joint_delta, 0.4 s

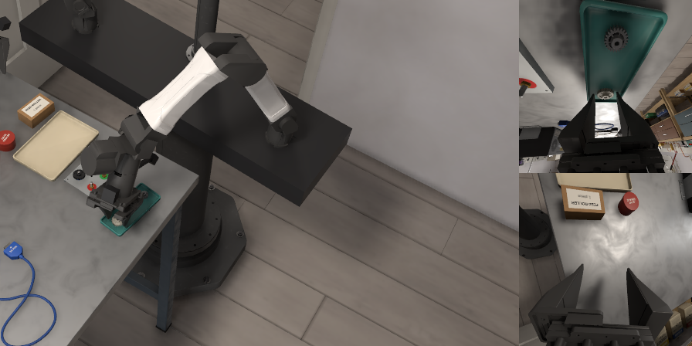R joints -35 8 130 36 57 67, 350 -350 882, 38 40 -84, 92 -26 29, 75. L joints 26 29 101 25 106 31, 466 129 838, 48 7 -88, -14 99 1, 37. Camera 1171 717 2297, -55 -22 -80, -53 84 13

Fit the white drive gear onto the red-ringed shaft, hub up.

L499499504492497500480
